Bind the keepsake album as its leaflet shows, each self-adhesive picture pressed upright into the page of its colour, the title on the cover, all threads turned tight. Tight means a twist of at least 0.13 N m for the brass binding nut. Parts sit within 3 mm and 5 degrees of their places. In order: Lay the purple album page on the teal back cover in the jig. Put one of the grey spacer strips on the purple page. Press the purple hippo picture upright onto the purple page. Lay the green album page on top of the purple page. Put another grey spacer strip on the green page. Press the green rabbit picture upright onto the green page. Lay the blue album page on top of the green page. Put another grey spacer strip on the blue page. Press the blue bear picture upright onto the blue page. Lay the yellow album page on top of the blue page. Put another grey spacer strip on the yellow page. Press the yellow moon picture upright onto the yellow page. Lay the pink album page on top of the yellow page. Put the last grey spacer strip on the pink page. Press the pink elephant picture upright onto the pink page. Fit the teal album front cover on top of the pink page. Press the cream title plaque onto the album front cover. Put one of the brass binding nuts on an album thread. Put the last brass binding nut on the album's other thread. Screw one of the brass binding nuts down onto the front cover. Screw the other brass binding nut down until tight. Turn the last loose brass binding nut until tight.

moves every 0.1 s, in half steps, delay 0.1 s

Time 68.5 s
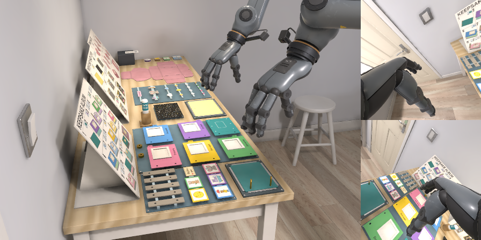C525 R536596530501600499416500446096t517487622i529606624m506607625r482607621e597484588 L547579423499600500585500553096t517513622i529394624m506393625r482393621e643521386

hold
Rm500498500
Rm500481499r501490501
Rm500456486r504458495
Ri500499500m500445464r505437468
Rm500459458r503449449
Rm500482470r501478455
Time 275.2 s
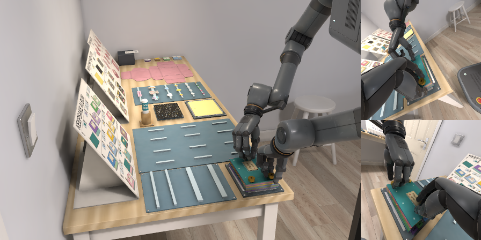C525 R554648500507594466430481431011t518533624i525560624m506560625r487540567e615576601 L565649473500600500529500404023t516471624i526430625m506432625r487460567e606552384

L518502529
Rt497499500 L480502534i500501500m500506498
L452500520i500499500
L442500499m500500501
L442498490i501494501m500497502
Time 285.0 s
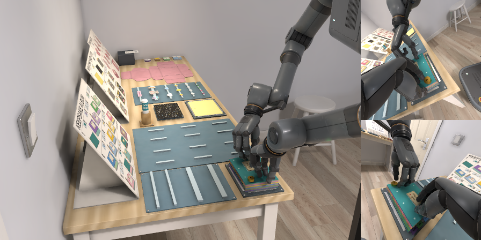C525 R555648500507594466430481431010t517534624i525560624m506560625r487540567e615576601 L561649472500600500529500404020t516471623i525433625m506435625r487460567e602552385

L542502504i500504499
L551500514
L541498516i499510498
L517500532
L479502541i500501500m500507498
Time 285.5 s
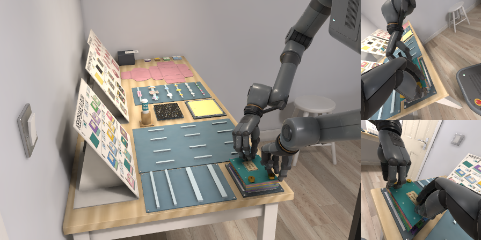C525 R555648500507594466430481431010t517534623i525560624m506560625r487540567e615576601 L569649476500600500529500404020t516471623i525437624m506433625r487460567e609555385

L452502525i500498501
L445504500m500501500
L452502478m500499500
L467500467500496504500t494491499i500499500
L499502483500474500500t496490499e548514493
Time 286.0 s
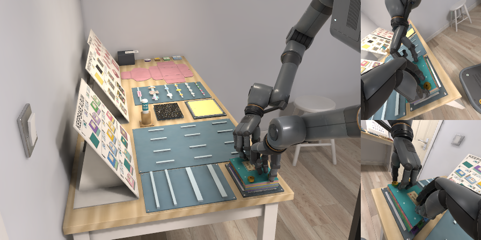C525 R555648500507594466430480431010t516534623i525560624m506560625r487540567e615576601 L560649476500600500530500405024t518475624i525435625m506435625r487460567e603555387

L522500496500450500500t499497500
L529500506500430500500t500501500
L524500509499416503500t501501500
L512502507499416503500
L501502502498424501500i500502500m500502500
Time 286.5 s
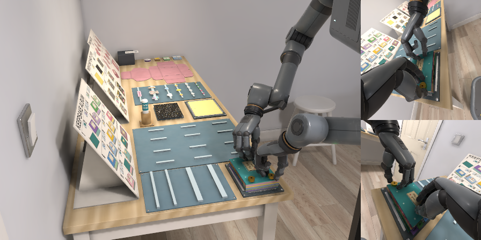C525 R555648500507594466430481431010t516533623i525560624m506560625r487540567e615576601 L565650476500600501581500441022t516473624i525435625m506435625r487460567e639572397

L497502499498448501500i500505500m500505500
L499500498498474501500i500505500
L499502498498490501500i499505500m500505500
Lt501495499i500502499m500501499
L500502500500506500500t502480494i499508497m500507496r500500498
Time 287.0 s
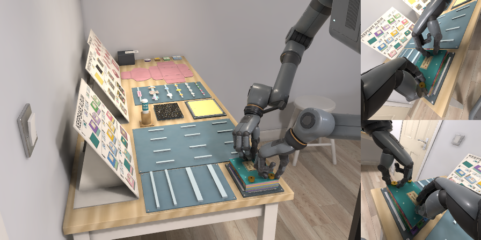C525 R555648500507594466430481431010t517534623i525560624m506560625r487540567e615576601 L564650475500600500593500463016t516473624i525441625m506440625r487460567e650577407

L500500500500516500500t504467487i499514494m500513493r500500497e476490472
L498500501500536500500t505463483i499517492m500517491r500500497
L496500502500558500500r500500497
L499500503502574499500i499518492m500518491r500500497
L498500501502582499500i499516493r500500497
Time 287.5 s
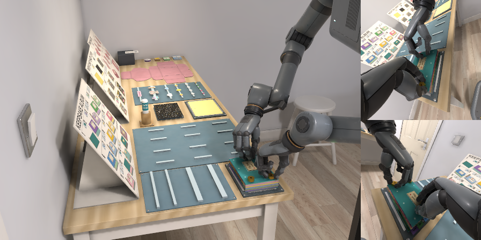C525 R555648500507594466430481431010t516533623i525560624m506560625r487540567e615576601 L565650475500600500576500435010t518468623i524443623m506441623r487460563e639572397

L498500501502582499500t503466485i499515494m500517492r500500497
L497500499502580499500t502468486m500515493r500500497
L496500497502570499500t501469487i499513495m500514494e366424493
Rt500498501 L494500496500558500500t501471488i499508497m500514493r500499498
L492500497500542500500t500474489m500513493
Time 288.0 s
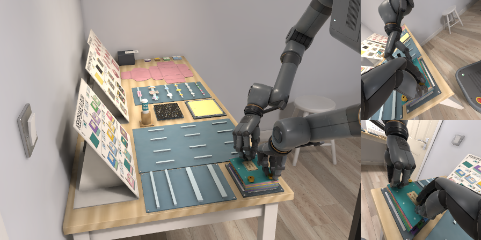C525 R555648500507594466430481431010t517533623i525560624m506560625r487540567e616576601 L565650475500600500516500401007t519467623i524445623m506441624r487460559e602553385

L492500497499524498500t499476490i499508497m500512494
L493500499499512498500t498478491i499508497r500499499
Lt497479492
Rt499497500 Lr500499499
Li499508497
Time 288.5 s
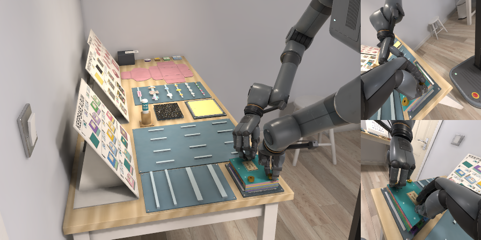C525 R555648500507594466430480431010t517534624i525560624m506560625r487540567e616576601 L565650475501600500500500400008t519467623i524444624m506440624r487458557e589545388

Lt497481493i500507497m500512495
L492500502501498502500t498491498i500503499m500505498
L492498502501492502500t501500500i500499500m500500499
L492498502500472500500t500501500m500499500
L494500501500448500500t500501499i500499500m500498500e588550485
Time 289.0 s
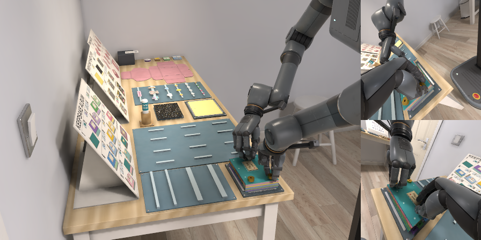C525 R555648500507594466430481431010t517534623i525560624m506560625r487540567e615576601 L565649475500600500505500400011t520469624i524443624m506439624r486458556e591546387

L495500503498432501500t499501499i500499500m500498500e608560491
L499502503498418501500t500501499i500498499m500497500e627570506
L499502503501406502500
L499502503499402503500e663590560
L500500500499404503500t497501500i500499501m500502500r500502510
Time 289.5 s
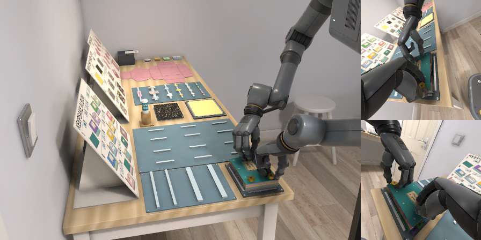C525 R555648500507594466430481431011t517533623i525560624m506560625r487540567e615576601 L564650476501600501576500435018t520473623i525439623m506436624r486458556e629568391

Rt499498501 L499500498499432503500t497501501i500501502m500504501
Rt499498501 L499502498498468501500i500502501m500504500
L498502501498490501500i500504500m500505500
Lt501491498i500504498m500503498
L502502499500506500500t502478493i499509496m500508495r500500498
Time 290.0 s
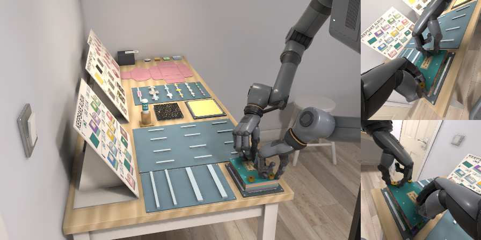C525 R554648500507594466430481431010t517534624i525560624m506560625r487540567e615576601 L564650475500600500593500463016t517473624i525441625m506441625r487460566e643575401

L503502501500518500500t504467487i499514494m500514492r500500497
L501500502500540500500t503470488i499515494
L499500503500560500500t503471488i499516494m500515493r500500497e410454436
L498500501502574499500t503469486i499517493m500516492r500500497
L500500500502582499500t503466484i499517492m500517491
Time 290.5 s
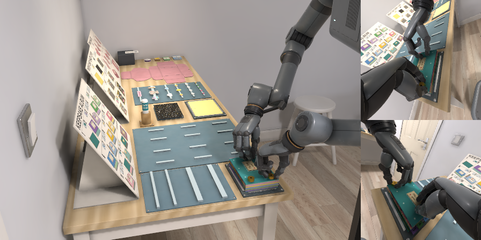C525 R555648500507594466430481431010t517534624i525560624m506560625r487540567e615576601 L565650476500600500575500433009t518468623i524444623m506441623r487459562e632569393

L496500497500582500500t502471487i499511495m500516492r500500497
L494500496499580498500t500472488i499509496e359420487
L493500494501570497500t500473489i499508497m500515493r500499497
L494500496502556499500t499474489e387434518
L492500497500538500500
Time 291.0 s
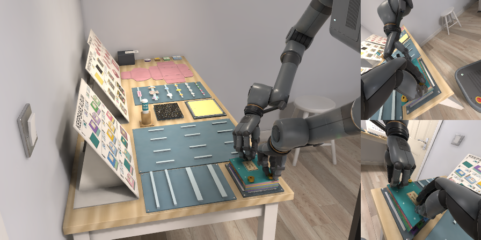C525 R555648500507594466430480431010t517534624i525560624m506560625r487540567e616576601 L565650475500600501514501401007t520467622i524446623m506441624r487459558e597549386

L492500497500522500500t497477491i499509496m500514493r500499499
L493500499500510500500t496478491m500513494
Rt498497500 Lt495479492i499509496r500499499
Lt495480492
L493500499498502501500t495480492
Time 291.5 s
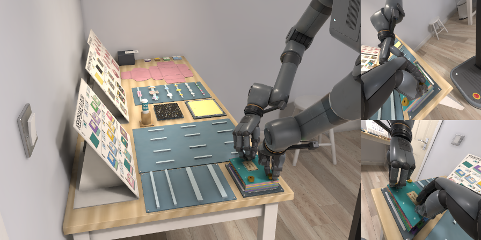C525 R555648500507594466430480431010t517534623i525560624m506560625r487540567e616576601 L565650475500600501500501400007t520467622i524445623m506441624r486457557e586542389

hold
Lt496484494i500507497m500511495
L491500500500496500500t498494498i500503499m500505498
Rt499497501 L491498500500488500500t501500500i500499500m500499500
L492498502498466501500t500501500i500499500e562538482
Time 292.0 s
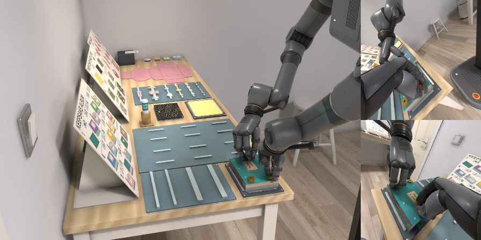C525 R555648500507594466430480431010t517534623i525560624m506560625r487540567e616576601 L565650475500600501503501400010t520468623i524444624m506439625r486457556e588544388

L493498503498442501500t500501500i500498500m500499500e602562478
L495500503500428500500t500501500i500498500m500498500e622570487
L496502502500418500500t500501500m500497500e636578506
L497502504499410503500t500501499i500499499
L499502503499406503500e656588554
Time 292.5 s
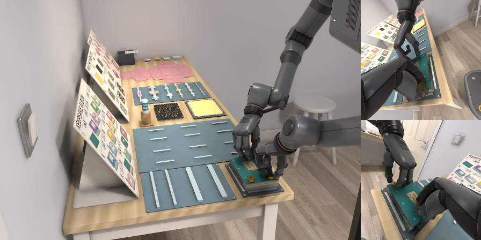C525 R554648500507594466430481431011t517533624i525560624m506560625r487540567e615576601 L564650476501600500565500424018t520473623i525441624m506436625r486457556e620562388

L500502500499408503500t497500500i500500501m500503500r500502510
L499502498499436503500t497501501m500505500
L500502500498470501500t497502501i500501501m500505500
Lt499499500i500499500m500500499r500500503
Lt501485496i500506498m500506497r500500499
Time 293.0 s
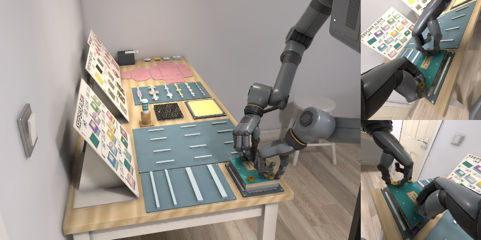C525 R555648500507594466430480431010t517533624i525560624m506560625r487540567e615576601 L564650475500600500593500463017t517474623i525440624m506440625r487459566e640574399

L500500500500508500500t503471490i499513495m500512494r500500497
Rt499498500 L501500502500520500500t504468487i499516494m500515493
L499500503500540500500r500500497e445470458
L499500503500560500500t503469486i499516493m500516492r500500497
L500500500502576499500t504465484i499518492m500517491
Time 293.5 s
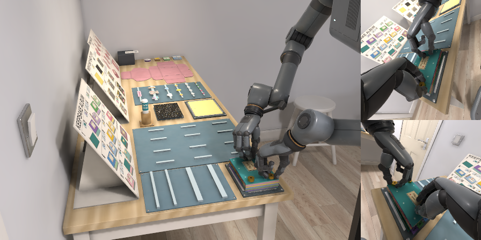C525 R555648500507594466430481431010t517534623i525560624m506560625r487540567e615576601 L565650475500600500583500444010t518469623i524442624m506442623r487459563e634570395

L500500500502584499500t502466484i499517493m500516492r500500497
L496500497502584499500t502468485i499512495
L496500495499578498500t500470486i499510496r500499497e360420493
L494500496499568498500t499472487i499509496m500516492e376428510
L494500496502556499500t497474489m500515493r500499498
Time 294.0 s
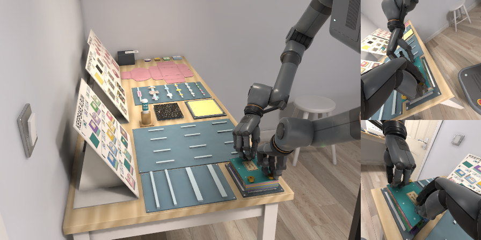C525 R555648500507594466430481431011t517533623i525560624m506560625r487540567e616576601 L565650476500600500523500403007t521467622i524446623m506441624r487459558e601552385

Rt499499501 L492500497500536500500t497475490i499509496m500514493r500499498
L492500497499520498500t496476490i499509496
L493500499499510498500t496477491i499509496m500514493
Lt495478491i499509496
hold
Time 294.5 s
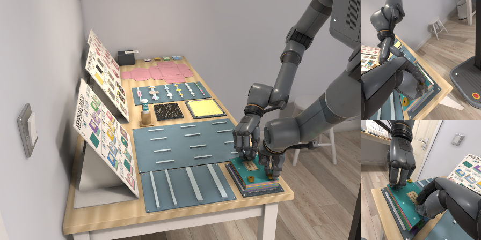C525 R555648500507594466430480431010t517534624i525560624m506560625r487540567e616576601 L565650475500600501500501400007t521467622i524445623m506441624r486458556e583541390

Lt495479492i499508497
Lt496483494i500506498m500511495
Rt499498500 L491498500498496501500t499494498i500502499m500504498
L491498500498486501500t501500500i500499500m500499500
L492498502500466500500t500501500i500499500e568542476
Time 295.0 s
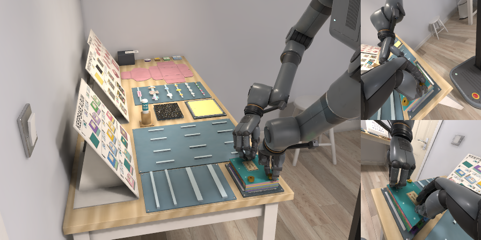C525 R555648500507594466430481431010t517534624i525560624m506560625r487540567e615576601 L565650475501600500502500400009t520468623i524444623m506440624r486458556e584541389

L494498501501448502500t500502500i500499500m500499500e599558475
Rt498498500 L494500501499436503500i500498500m500498500e612566485
L496502502498422501500t500501499i500499499m500497500e626574500
L499504503500412500500m500498500
L499502503501406502500e651588544
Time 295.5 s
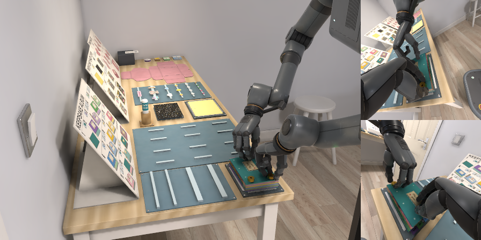C525 R555648500507594466430481431011t517533623i525560624m506560625r487540567e615576601 L564649476501600500556499417017t520472623i525441623m506437624r486458556e608556385

L500502500499404503500t497501500i500497501m500501500r500502507
L499502498499430503500t497502501i500495501m500504500r500502511
L500502500498466501500i500496501
Rt499498501 L499502503498488501500m500504500
L498502501t500489498i500504499m500504498r500500501
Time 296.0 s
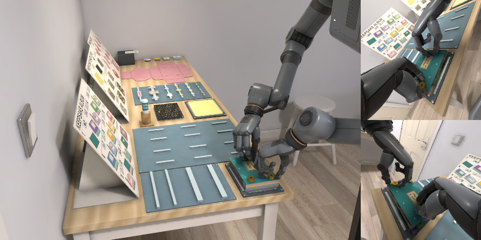C525 R555648500507594466430481431010t516534623i525560624m506560625r487540567e615576601 L564650475500600500593500462020t517474623i525436624m506439624r487460566e637572397

L500502500500506500500t502475492i499511497m500510495r500500497
L502500499500516500500t503468487i499515495m500513493
L499500503500536500500t503475491i499509497m500512494r500500497
L499500503500558500500t502475491i499511496m500514493r500500497e419454450
L499500503502574499500t502472488i499512495m500515492r500500497
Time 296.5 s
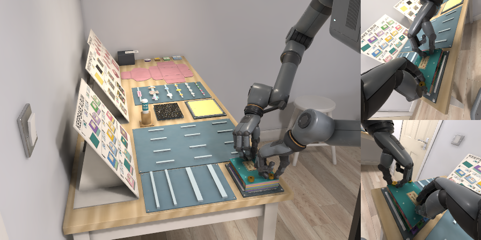C525 R555648500507594466430481431010t516534624i525560624m506560625r487540567e615576601 L565650475499600500580500440010t519468623i525441623m506441624r487460563e629567391

L498500501502582499500t502468486i499514495m500517492r500500497
L497500499502584499500t501467484m500518490r500500497
Rt500498500 L496500497501582497500m500518491e360418493
L495500498501570497500t499468485r500499497
L496500500500558500500t498470486i499510495m500517491e381430525
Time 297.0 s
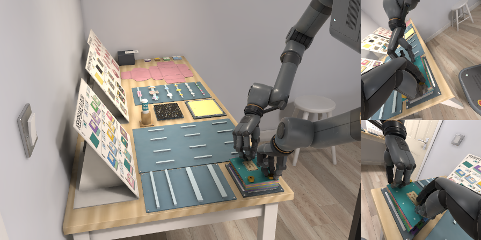C525 R555648500507594466430481431010t517533624i525560624m506560625r487540567e616576601 L565650475500600500525500403007t522466622i524444623m506442623r487459559e601552385

L495498498500540500500t497471487i499510496m500516492
L495500498499524498500t496472487i499509496m500515492r500499499
L495500498499512498500t496473488
Lt495474488m500515492r500499499
Rt499498501 Lt495475489
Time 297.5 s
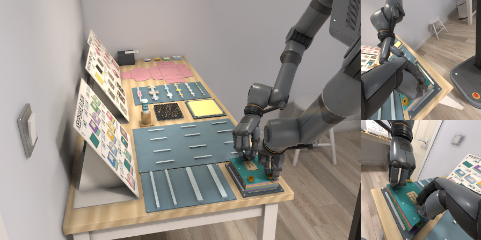C525 R555648500507594466430481431010t517534623i525560624m506560625r487540567e616576601 L565650475500600500500500400008t522466622i524443623m506441624r487458557e581539390

hold
L498500501500500500500
Lt493475489i499509496
hold
hold
L498500501500500500500t495477491m500515493
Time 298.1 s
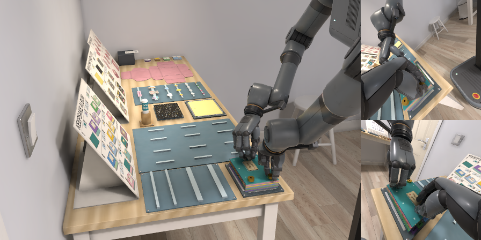C525 R555648500507594466430481431010t517534624i525560624m506560625r487540567e615576601 L565650475500600501500501400008t521466622i524443623m506441624r486457556e582540390

L495500503498486501500t498488496i500504499m500508497
L495500503498472501500t502500500i500499500m500501500
L494498501500468500500t503500500m500499500
L493496499500472500500t502500499i500497500
Rt499497500 L495488498500484500500t501500499i500498500m500499499
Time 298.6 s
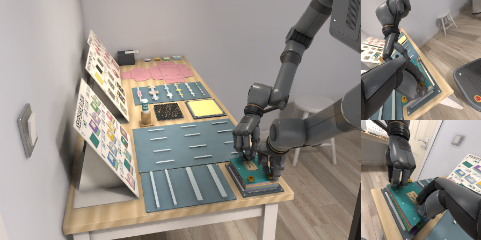C525 R555648500507594466430481431010t517534624i525560624m506560625r487540567e615576601 L565649475501600500517500401012t520469623i525442623m506439625r486457556e593546386

L497482499t500501499i500499500m500498499
L491482500500498500500i500499500m500498500r500500501
L479486497t498502501i500498501m500497501r500501505
L456492492500498500500t497501501i500497501r500503506
L437498488500496500500i500497501r500502507
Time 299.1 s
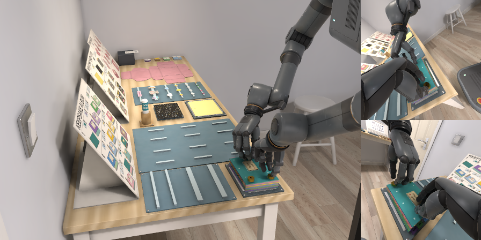C525 R555648500507594466430481431010t517533623i525560624m506560625r487540567e615576601 L562646475500600500524500403016t520471622i525439623m506437624r487458558e595546385

L427500486500494500500t498500501i500497501m500499500r500501505
L427500486r500500504
L444500489500496500500
Rt498498501 L465500492
L487500495
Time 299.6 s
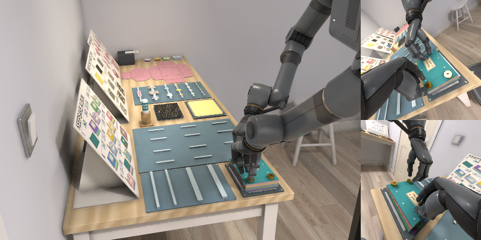C525 R554648500507594466430481431011t517533623i525560624m506560625r487540567e615576601 L545645472500600500528500404020t517471624i525435625m506435624r487460566e585540389

hold
L498500501
Rt499498501
hold
L500502500
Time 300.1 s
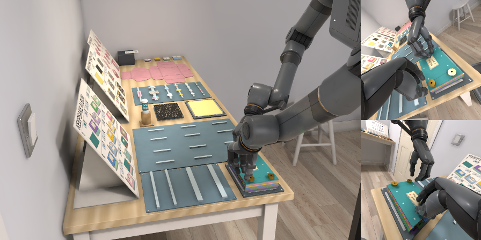C525 R555648500507594466430481431010t517534624i525560624m506560625r487540567e615576601 L543645471500600500529500404020t517471624i525435625m506435624r487460566e583540389

L501512497
L502522495
Rt499497500 L508522489
L515514484
L530506488
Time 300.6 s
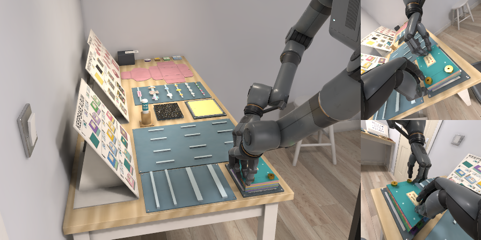C525 R554648500507594466430481431010t517534624i525560624m506560625r487540567e615576601 L544649469500600500529500404020t517471624i525435625m506435624r487460566e584542389

L544502499
L553504508
L543502515i499507499
L517504532i500505499
Rt498497500 L479502539i500501500m500506499
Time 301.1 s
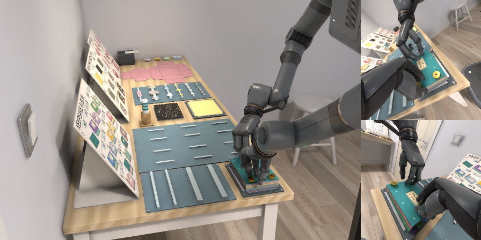C525 R555648500507594466430481431010t517534623i525560624m506560625r487540567e615576601 L554649472500600500529500404021t517471624i525435625m506432625r487460566e592546386

L452500525i500499500m500503499
Rt499496501 L445500500m500501500
L454500478t495495499m500499500
L469500466t494490498
L498502468t496491498
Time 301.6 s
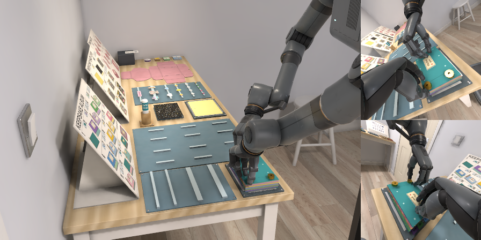C525 R555648500507594466430480431011t516533623i525560624m506560625r487540567e615576601 L544649473500600500529500404023t517474624i525435625m506435624r487460566e585545390

L517500470t499498499
L535500486t500501500
L542500500
L550504512i499506499
L539502517i499509498
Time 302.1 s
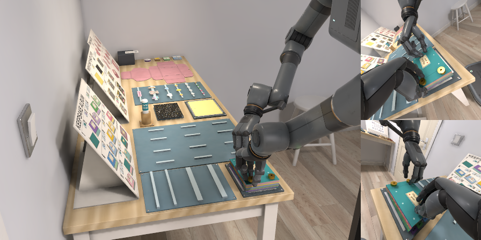C525 R554648500507594466430481432010t517533624i525560624m506560625r487540567e616576601 L551649470500600500529500404024t516471623i525432625m506430626r487460566e591545387

Rt498497500 L515502533m500505499
L481502540i500501500m500507498
Rt499497501 L452500525i500499500m500503499
L445500500m500501500
L451500477t496496499i500499500m500499500
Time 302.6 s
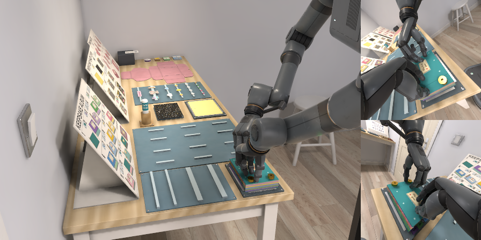C525 R555648500507594466430480431010t516534623i525560624m506560625r487540567e615576601 L549649476501600500529500404024t524476624i525436624m506436624r487460566e588548390

L464500462t492494499
L482500462t490491499m500499500
Rt501498500 L514504469t496496499
L533500486t499500500
Rt499500500 L545500501
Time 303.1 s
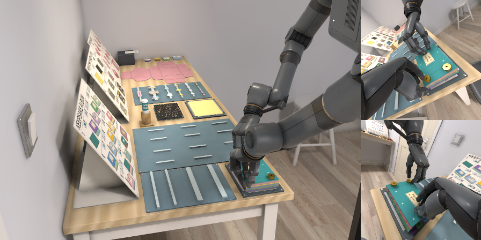C525 R554648500507594466430481431012t518532624i525560624m506560625r487540567e615576601 L545649468500600500529500404020t516470623i525432625m506435624r487460566e586542389

Rt498500500 L553502513
L543502515i499508498
Rt498500500 L521504534i499508499
Rt498500500 L479502539i500502500m500506499
L453500527i500499501
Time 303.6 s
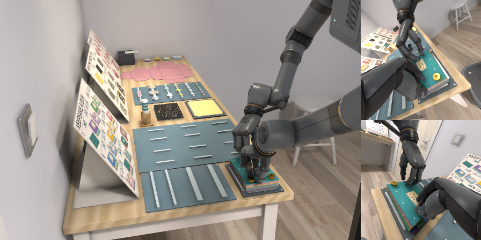C525 R555648500507594466430481431010t516533623i525560624m506560625r487540567e615576601 L551649475500600500529500404019t517472624i525437624m506435624r487460566e591549389

L446500499m500501500
L453500476m500499500
L464502466499496503500t492493499i500499500m500499500
Rt500498501 L482502475499478503500t490492499e537516485
L514502493500460500500t496496499e585552479
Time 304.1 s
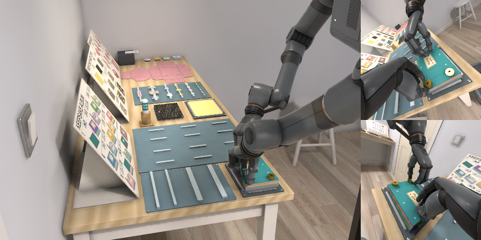C525 R555648500507594466430481431010t516534623i525560624m506560625r487540567e615576601 L544649472500600500533500405021t519472624i525435625m506435625r487460566e586545390

L527500501500444500500t498500500e618578488
L525500506499430503500t500501500e632592508
L514502507499422503500e632594531
L504502505499424503500
L498502501498432501500i500504500m500503500
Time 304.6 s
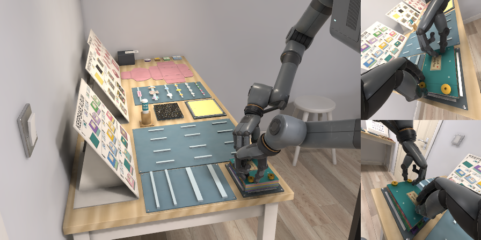C525 R555648500507594466430481431009t516535624i525560624m506560625r487540567e615576601 L549649472501600501580500439021t516473624i525435625m506435625r487460566e614565390

Rt500497500 L496502497498456501500i499505500m500505500
L498502496498480501500i499505500m500505500
Li500505500m500505500
Lt500494499i500503499m500501499
Rt499497501 Lt502479494i499509497m500507496r500500498
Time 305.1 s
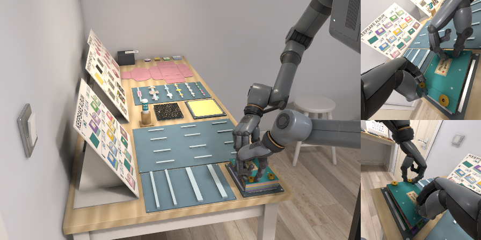C525 R554648500507594466430481431010t517534623i525560624m506560625r487540567e615576601 L548649472500600500593500463015t517472624i525442625m506441625r487460566e627574398

Lt504466486i499514493m500513492r500500497
Lt504463482i499517492m500516491
Lt504464483i499518492m500517491r500500497
Rt500496501 L497500499500502500500r500500497
L497500499500508500500m500517492
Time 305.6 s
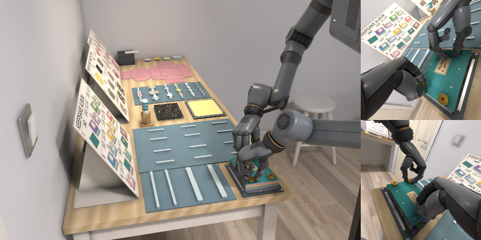C525 R555648500507594466430481431010t517534623i525560624m506560625r487540567e615576601 L549650472500600500593500463010t518468623i524443624m506441623r487460562e627574398

L497500499500520500500t503467485i499517493m500516492r500500497
L498500501500544500500t502474490i499513495m500512495
L498500501500564500500t501474490r500499497
L498500501502578499500t500475490i499512495
Rt499496501 L496500497502582499500i499510496
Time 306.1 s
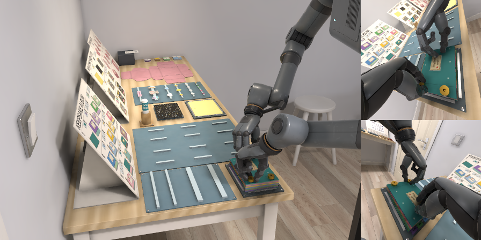C525 R555648500507594466430480431010t517534623i525560624m506560625r487540567e615576601 L549650473500600499573500432008t519468623i524445623m506441624r487459558e617567391

L495500494502576499500t499478491i500506497r500499499
Rt499496501 L495500494502570499500t497477491i499507497e375408506
L494500496500560500500t497476491i499508497m500513494r500499499e383416524
L492500497500550500500t497475490r500499499e392422538
L491500495500540500500e406430545
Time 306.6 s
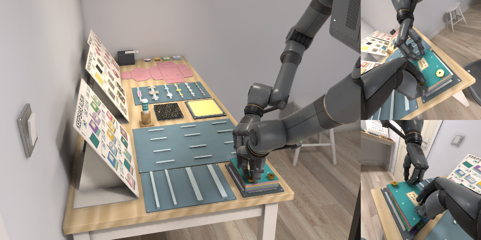C525 R555648500507594466430480431010t517533624i525560624m506560625r487540567e615576601 L550650472500600500517500402008t521467623i524445623m506441624r487458557e586544389

L491500495500528500500t495477491m500512494e434450538
L490500498499516498500e460470528
Rt499496501
L490500498498502501500t496479491m500514493
hold
